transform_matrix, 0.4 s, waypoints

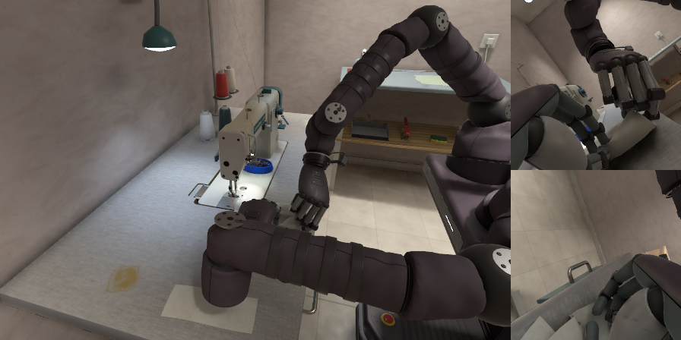R 555 237 777, 37 17 -91, -41 91 0, 0, tips 17 30 122, 17 55 123, 7 34 79, -9 33 70, -22 31 62. L 616 283 797, -2 -67 -74, 2 74 -67, 0, tips 17 -40 138, 23 -52 142, 5 -46 139, -12 -43 136, -28 -45 121. Camera 510 798 1261, 23 -83 -51, -96 -27 0
right matrix: -0.835 -0.409 0.368 0.555 -0.374 0.912 0.166 0.237 -0.404 0.001 -0.915 0.777; gripper: 0.000; thumb: 0.017 0.030 0.122; index: 0.017 0.055 0.123; middle: 0.007 0.034 0.079; ring: -0.009 0.033 0.070; little: -0.022 0.031 0.062
left matrix: -1.000 0.022 -0.020 0.616 0.029 0.739 -0.673 0.283 0.000 -0.674 -0.739 0.797; gripper: 0.000; thumb: 0.017 -0.040 0.138; index: 0.023 -0.052 0.142; middle: 0.005 -0.046 0.139; ring: -0.012 -0.043 0.136; little: -0.028 -0.045 0.121

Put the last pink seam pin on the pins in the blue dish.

right matrix: -0.835 -0.409 0.367 0.556 -0.374 0.912 0.166 0.237 -0.403 0.001 -0.915 0.770; index: 0.016 0.054 0.123; middle: 0.007 0.035 0.080
left thumb: 0.019 -0.065 0.127; index: 0.018 -0.032 0.132; middle: 0.004 -0.041 0.137
